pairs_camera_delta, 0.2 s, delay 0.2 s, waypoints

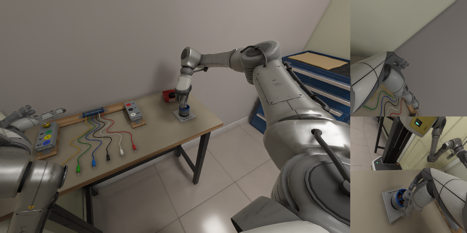R 48 -64 730, 0 75 66, -36 62 -70, 20, tips 15 25 122, 17 76 124, 7 47 74, -11 44 66. L -408 -20 432, 15 -59 80, 98 -2 -20, 104, tips 9 10 133, 25 -112 135, 7 -113 135, -11 -113 131. Base. Head -27 41. Camera 510, 0 -75 -66

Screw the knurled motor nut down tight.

R: position x=+0 y=+0 z=+1 rotation rx=-0.1 ry=-12.4 rz=-11.6 grip=+1 thumb thumb_x=+0 thumb_y=-1 thumb_z=+0 index index_x=+0 index_y=+0 index_z=+0 middle middle_x=+0 middle_y=+0 middle_z=+5 ring ring_x=+0 ring_y=-1 ring_z=+5 | L: position x=-1 y=+0 z=+0 rotation rx=+0.1 ry=+0.0 rz=+0.0 | base forward=+0 left=+0 turn_left=+0.0 | head pan=+0.6 tilt=-0.3
